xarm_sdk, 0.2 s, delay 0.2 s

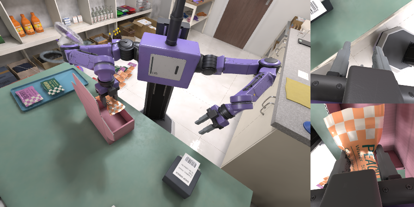R 377 -258 933, -1 0 -100, 77 -64 -1, 51. L 442 202 934, 14 -52 -84, -96 -27 0, 44. Base. Camera 851 -50 1502, -67 3 -74, -11 98 14
right.set_servo_cartesian([377.3, -258.2, 932.7, -179.4, 0.6, 50.0])
right.set_gripper_position(460)
left.set_servo_cartesian([442.3, 201.7, 933.7, 179.8, -32.8, -74.3])
left.set_gripper_position(398)
base.move(0.0, 0.0, 0.0)

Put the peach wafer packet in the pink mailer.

right.set_servo_cartesian([385.9, -247.3, 931.0, -179.9, 0.0, 49.9])
right.set_gripper_position(456)
left.set_servo_cartesian([441.7, 201.7, 934.0, 179.7, -32.9, -74.3])
